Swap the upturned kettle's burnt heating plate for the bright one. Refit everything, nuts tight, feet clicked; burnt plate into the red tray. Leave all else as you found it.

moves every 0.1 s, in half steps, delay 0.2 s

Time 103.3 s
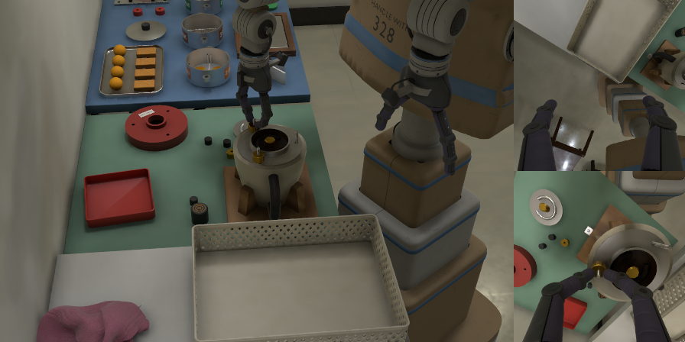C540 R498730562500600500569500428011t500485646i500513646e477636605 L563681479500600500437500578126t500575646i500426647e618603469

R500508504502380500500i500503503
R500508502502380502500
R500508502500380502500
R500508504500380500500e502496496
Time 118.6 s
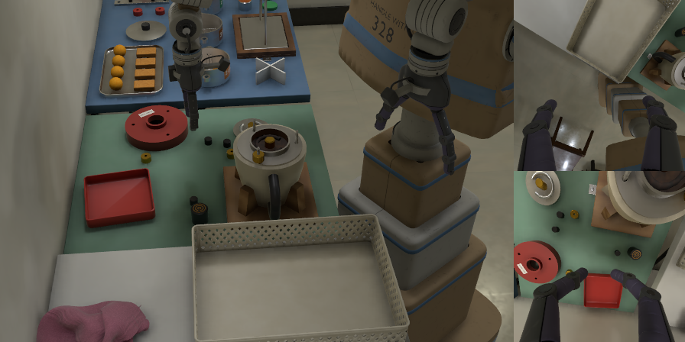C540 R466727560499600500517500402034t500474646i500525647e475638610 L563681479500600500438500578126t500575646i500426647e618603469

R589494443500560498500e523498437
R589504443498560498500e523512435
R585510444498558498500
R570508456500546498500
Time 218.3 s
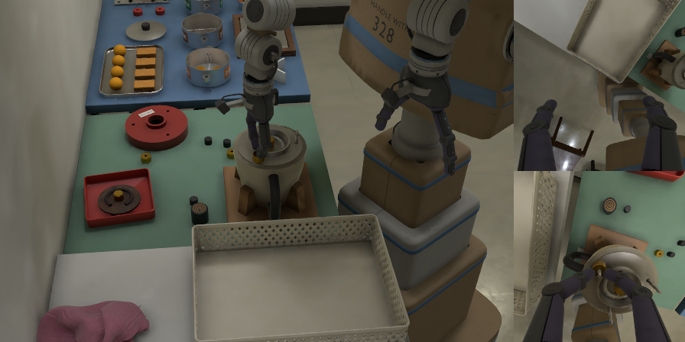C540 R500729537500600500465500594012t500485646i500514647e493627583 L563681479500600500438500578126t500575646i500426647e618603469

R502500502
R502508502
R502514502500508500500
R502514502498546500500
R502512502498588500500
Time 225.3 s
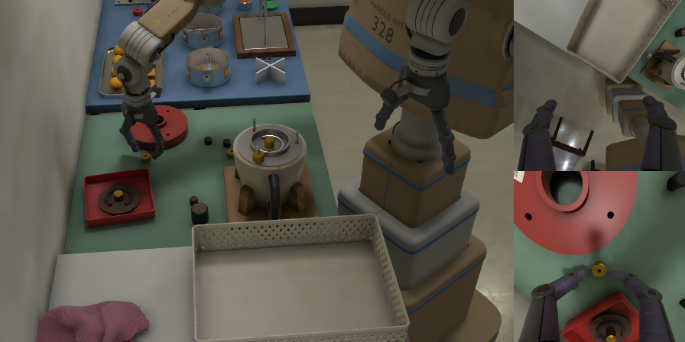C540 R432769583500600500588500453037t500473646i500526647e475670607 L563681479500600500438500578126t500575646i500426647e618603469

R504506500t500505500i500494500
Rt500505500i500494500
Rt500505500i500494500
Rt500502500i500499499
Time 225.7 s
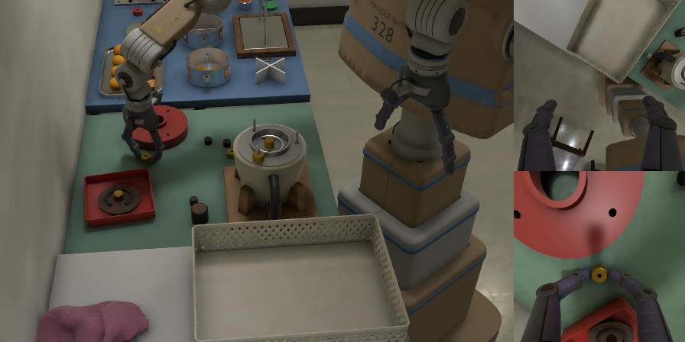C540 R432772583500600500588500453024t500479646i500520647e476674606 L563681479500600500438500578126t500575646i500426647e618603469

Rt500504498i500492497
R504494502t500509496i500485493
R504472502t500513495i500479492
R506444500500498500500
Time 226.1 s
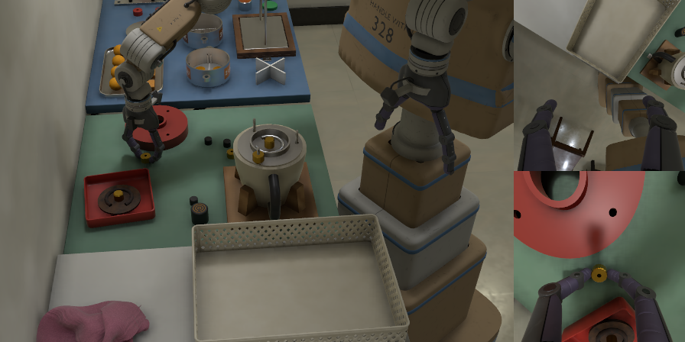C540 R432772583500600500588500453020t500481646i500518647e476674606 L563681479500600500438500578126t500575646i500426647e618603469

R518420499500494500500i500481493
R532408494500488500500
R553414487502476498500
R571426480502466498500
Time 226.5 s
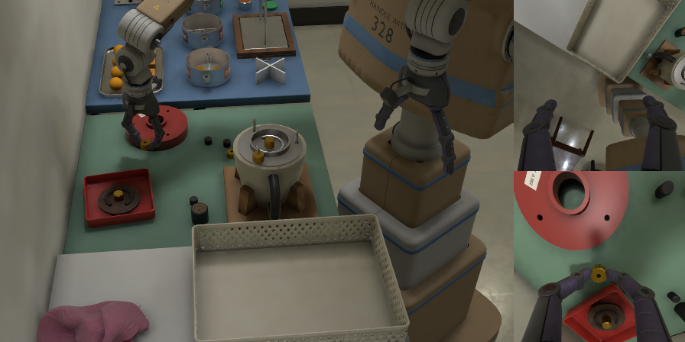C540 R433762583500600499589500455019t500481646i500516646e473665612 L563681479500600500438500578126t500575646i500426647e618603469

R581432476500460500500
R583436476500460498500
R583434476500460498500e506452504
R581434474502460498500
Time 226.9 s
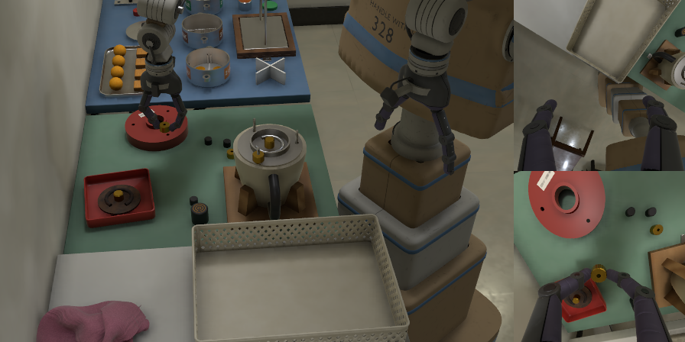C540 R448744578499600499598501480019t500481646i500516646e472652621 L563681479500600500437500578126t500575646i500426647e618603469

R581434474502460498500
R583434474500458498500e513448485
R585436474500458498500e517442479
R587442474502460498500
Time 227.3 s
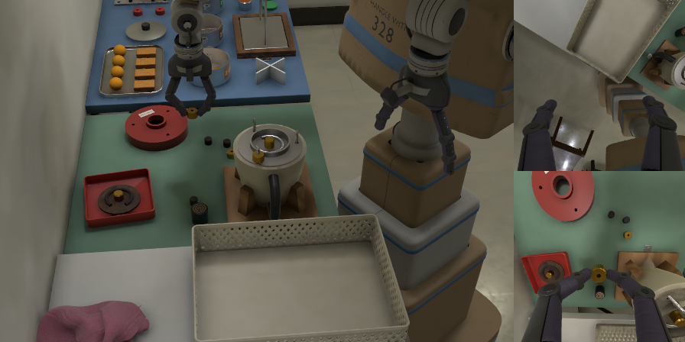C540 R465730572499600499599501510019t500481646i500517646e473642622 L563681479500600500438500578126t500575646i500426647e618603469

R592458471502460498500e518458463
R596474471502458496500e522460453
R592488473500462496500e521472451
R577502478500468498500e512492455
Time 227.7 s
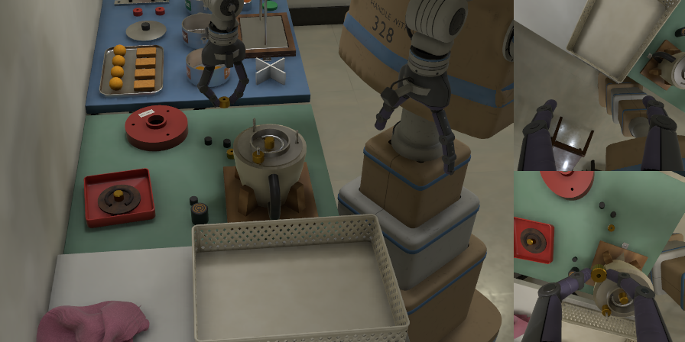C540 R484719566499600500592501540019t500481646i500517646e477631617 L563681479500600500438500578126t500575646i500426647e618603469

R547514486500482498500
R522522495500492498500
R508514498
hold
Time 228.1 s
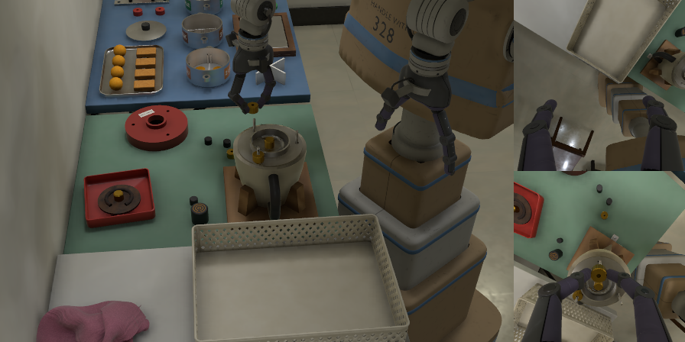C540 R497721562500600500582500557019t500481646i500516646e480628608 L563681479500600500438500578126t500575646i500426647e618603469

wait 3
R502498502
R500500502
hold
hold
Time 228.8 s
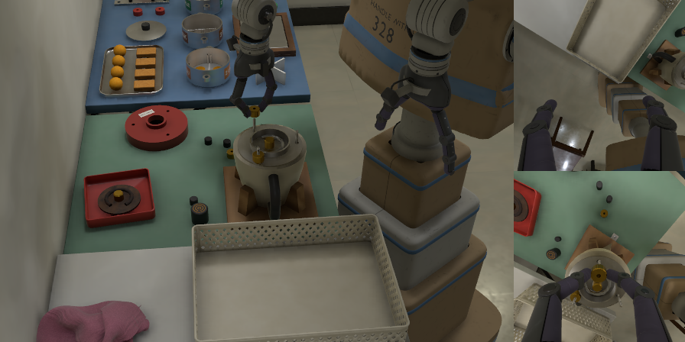C540 R498723562500600500582500558019t500481646i500516646e480629607 L563681479500600500438500578126t500575646i500426647e618603469

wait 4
R502498502
R504502502
R504504502
R502506502
R502508502
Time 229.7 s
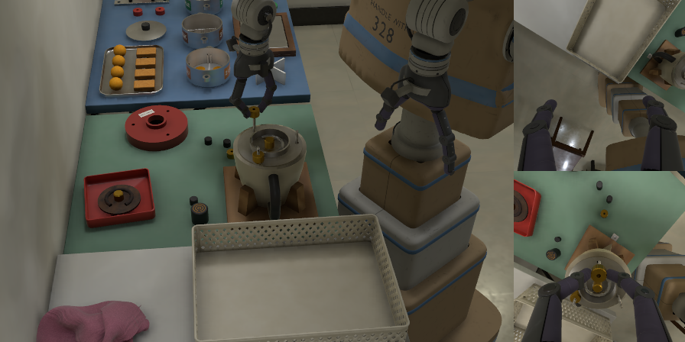C540 R498723562500600500582500557019t500481646i500516646e479629607 L563681479500600500438500578126t500575646i500426647e618603469

R502510502
R502510502
R502508502
R502508502
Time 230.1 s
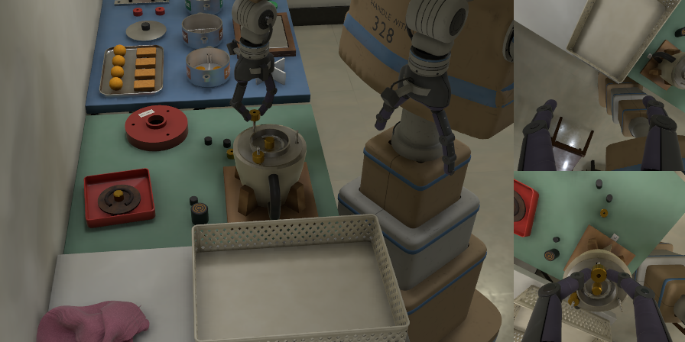C540 R498725562500600500582500558019t500481646i500516646e479631607 L563681479500600500438500578126t500575646i500426647e618603469

R502508502
R502508502
R502508502
R502510502
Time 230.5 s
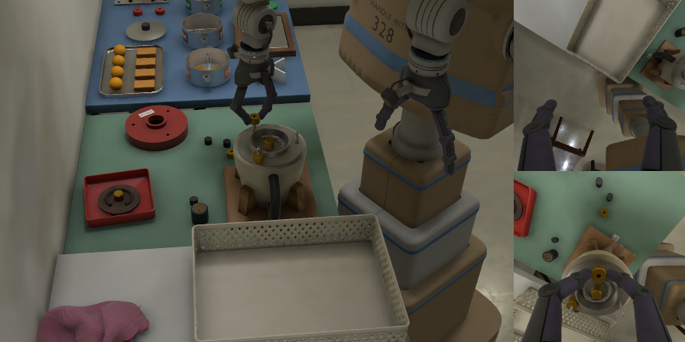C540 R498728562500600500582500558019t500481646i500516646e479633606 L563681479500600500438500578126t500575646i500426647e618603469

R502510502
R502508502
R502508502
R502508502
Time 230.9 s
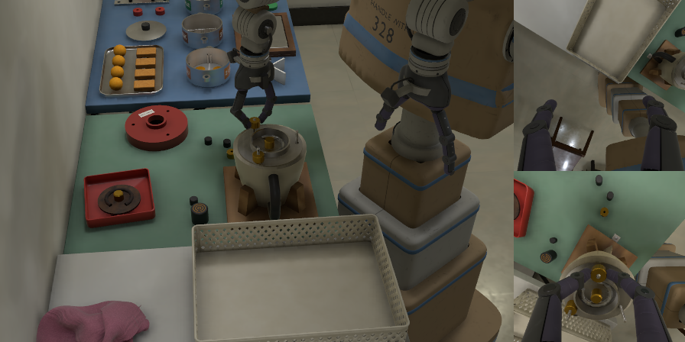C540 R498730562500600500582500558019t500481646i500516646e478634605 L563681479500600500438500578126t500575646i500426647e618603469

R502508502
hold
R502500502t500513495i500483493
hold
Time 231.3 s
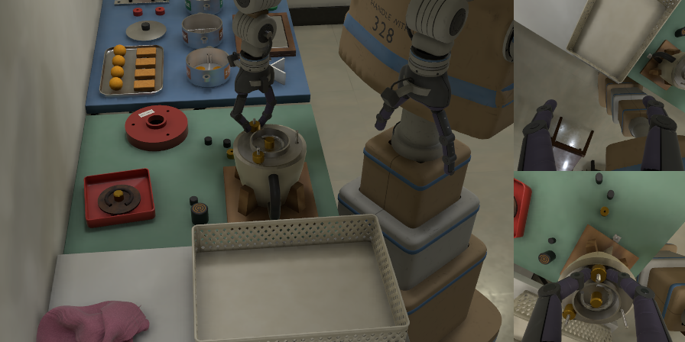C540 R498733562500600500582500558019t500481646i500516646e478636605 L563681479500600500438500578126t500575646i500426647e618603469

R502498502
Rt500509497i500488496
Rt500503499i500496499
R502496502t500499500i500501500
Rt500497500i500503500
R502492502t500497500i500503500
R500478502
R500470500
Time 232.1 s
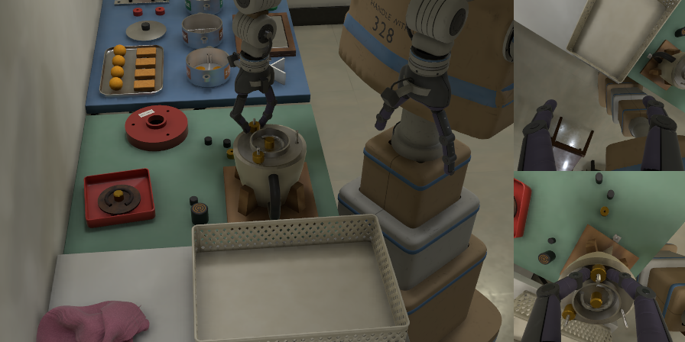C540 R498733562500600500582500558024t500478646i500518647e478636605 L563681479500600500438500578126t500575646i500426647e618603469

R500478500t500501500i500502500
Ri500502500
hold
hold
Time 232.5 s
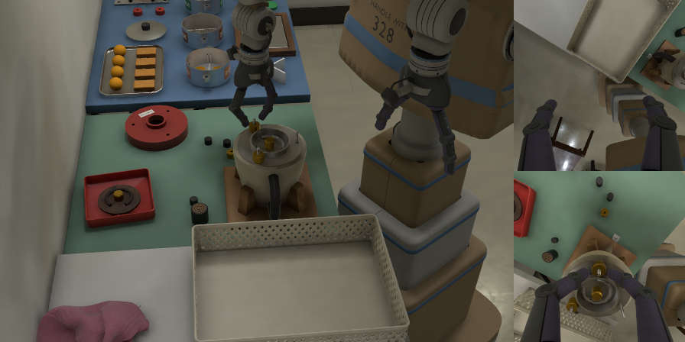C540 R498728562500600500582500557027t500477646i500520647e478633606 L563681479500600500438500578126t500575646i500426647e618603469

R502498502500468500500t500505500i500495500
R502498502500436500500e504490496
R502498502500424500500t500505500i500495500
R502496500500428500500t500501500
R502496500500454500500t500505499i500493498
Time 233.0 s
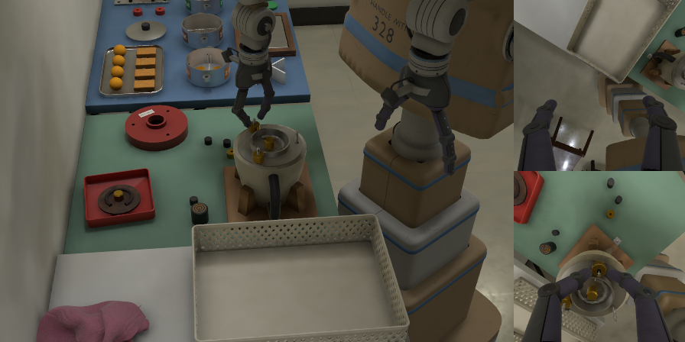C540 R498729562500600500571500570023t500480646i500520647e479632606 L563681479500600500438500578126t500575646i500426647e618603469

R502496502t500501500i500499500
Rt500505498i500493497
R502498502t500499500i500500501
Rt500504499i500493498
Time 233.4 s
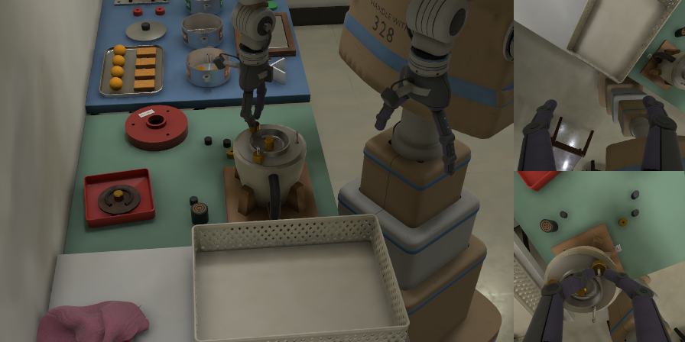C540 R498728562500600500537500593011t500485646i500513646e479631605 L563681479500600500438500578126t500575646i500426647e618603469

Rt500508497i500488495
R502508502t500499501i500503501
R502518502500506500500
R502514500500546500500t500495502i500508503
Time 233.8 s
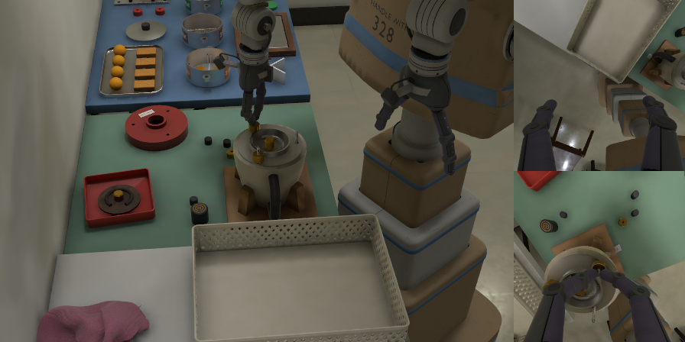C540 R498729562500600500537500593002t500489644i500508644e479631605 L563681479500600500438500578126t500575646i500426647e618603469

R502510502500588500500t500494503i500507503
R502510502500610500500t500493503i500508503e496516496
R502510502500612500500t500492504i500509504e498512494
R502510502500614500500e496516496
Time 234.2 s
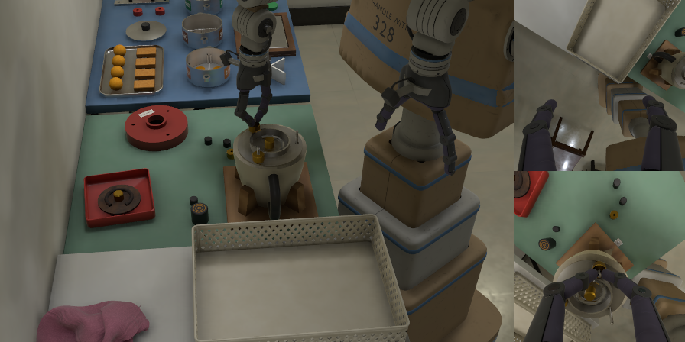C540 R498730562500600500572500569004t500490644i500510645e478634605 L563681479500600500438500578126t500575646i500426647e618603469

R502510502500614498500t500491504i500510504e494518500
R502512502500614498500t500490504i500511504
R502512504500614498500t500489505i500512505
R502512504500614498500t500488505
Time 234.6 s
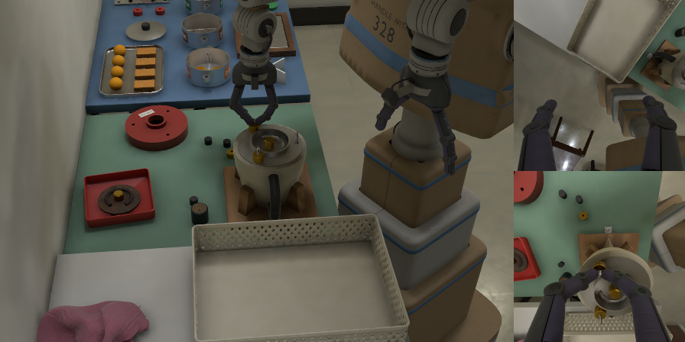C540 R498730562499600500600501502004t500490644i500510645e478635605 L563681479500600500438500578126t500575646i500426647e618603469

R502512504500614498500t500487505i500513505e496516498
R502512504500614498500t500486505i500514505
R502512504500614500500
R502514504500612500500t500485505i500515505e500506494
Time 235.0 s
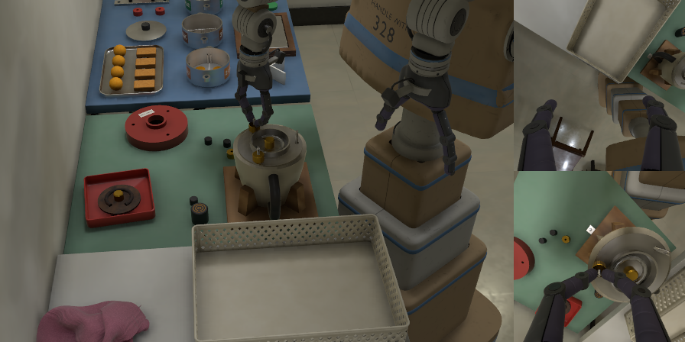C540 R498729562500600500560500420005t500489645i500511646e477637606 L563681479500600500437500578126t500575646i500426647e618603469

R502514506500612498500e502498496
R502514506500612498500t500484505i500516505e498510498
R502512506500604498500e496516500
R504504504500564500500t500483505i500517505
